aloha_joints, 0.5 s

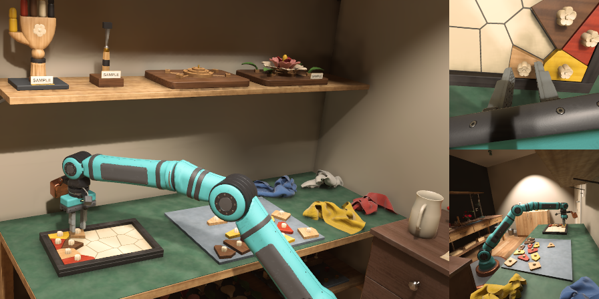R joints -32 40 58 0 82 18, 884 509 52, 0 1 -100, -23 97 1, 30. Camera -676 1107 896, 76 -58 -30, -58 -81 10
[-0.552, 0.693, 1.008, 0.006, 1.435, 0.320, 0.27]

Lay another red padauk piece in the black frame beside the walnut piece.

[-0.508, 0.554, 1.195, 0.004, 1.385, 0.316, 0.27]
